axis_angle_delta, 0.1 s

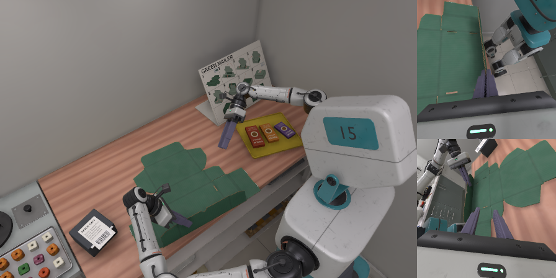R 550 -87 122, -24 78 -57, 65 -30 -70, 40. L 429 243 52, -39 -47 -79, -92 25 30, 2. Base. Camera 2 571 1108, 47 -48 -74, -72 -69 0

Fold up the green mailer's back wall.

right position: 0.2 0.0 -0.7; rotation: 0.34 0.73 -0.60 10.6
left position: -0.2 0.9 0.4; rotation: -0.45 -0.86 -0.23 10.3; gripper: 0.0
base: 0.0 0.0 0.0
